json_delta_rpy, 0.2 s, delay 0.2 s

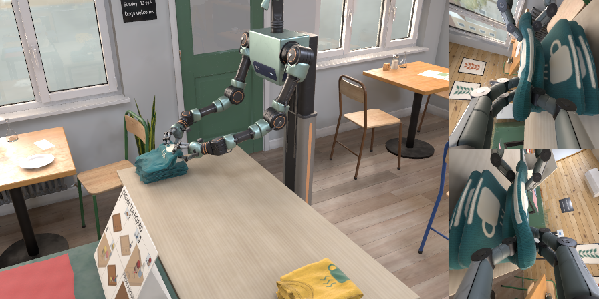R 670 -74 120, 72 65 -26, 34 0 94, 3, tips 0 -8 142, 12 12 146, -12 11 145. L 669 48 119, 73 -64 -26, -34 -1 -94, 4, tips 0 8 142, 12 -13 146, -12 -13 146. Base. Camera 1238 1859 1035, -38 -82 -43, -90 44 -4

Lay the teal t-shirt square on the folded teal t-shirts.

{"right": {"position": {"x": -3.9, "y": -0.3, "z": -7.9}, "rotation": {"roll": 0.1, "pitch": 0.5, "yaw": 0.0}, "grip": 0.00}, "left": {"position": {"x": -4.2, "y": -0.3, "z": -7.8}, "rotation": {"roll": -0.1, "pitch": 0.5, "yaw": 0.0}, "grip": 0.00}}
